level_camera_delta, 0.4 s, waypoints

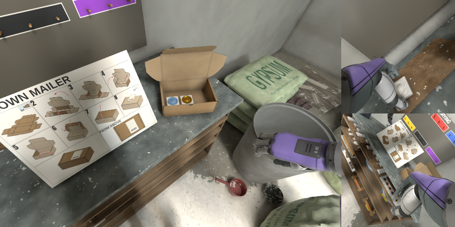R 268 413 149, 6 97 24, -86 -7 50, 33, tips 15 23 124, 21 71 125, 4 71 125, -12 71 121. L -733 523 223, 0 100 1, 46 1 -89, 70, tips 15 -6 124, 21 -91 126, 4 -90 125, -13 -89 121. Base. Head -2 54. Camera 557, 0 81 58, 100 0 0

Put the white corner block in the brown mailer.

R500500500500500500499t500500500i500500500m500500500r500500500 L500513500500500500496t500497500i500501500m500502500r500501500 B500500500
